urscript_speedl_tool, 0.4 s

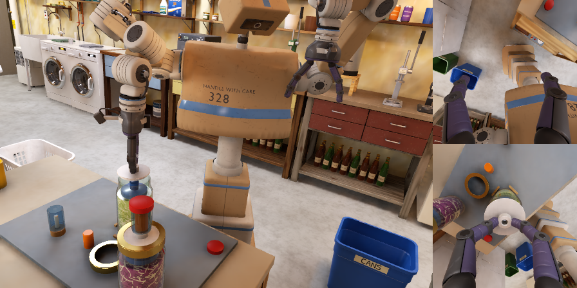R -176 371 699, 0 100 0, -14 0 99, 19, tips 0 -18 146, 0 17 147. L 295 189 859, 0 100 0, -100 0 2, 126, tips 0 75 146, 0 -74 147. Base. Camera 1429, 4 39 92, 100 -9 0

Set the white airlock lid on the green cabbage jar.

speedl(in_tool([0.004, 0.004, 0.015, 0.00, 0.13, 0.00]), a=5) # right
rq_move(247) # right
set_thumb([0.000, 0.000, 0.000]) # right
set_index([0.000, 0.000, 0.000]) # right
speedl(in_tool([0.000, 0.001, 0.000, 0.00, 0.00, 0.00]), a=5) # left
rq_move(0) # left
set_thumb([0.000, 0.000, 0.000]) # left
set_index([0.000, 0.000, 0.000]) # left
set_base([0.000, 0.000, 0.000])
